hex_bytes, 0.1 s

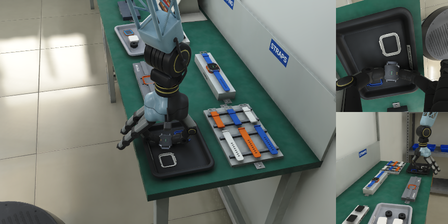R 9 697 701, 0 100 0, -100 0 2, 30, tips 0 -28 158, 30 119 161, 0 25 160, -30 117 163. Camera 712, 2 64 76, 100 -2 0

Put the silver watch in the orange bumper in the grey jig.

800800800800800800E6F8008008008007EF80D8008008008007F3804
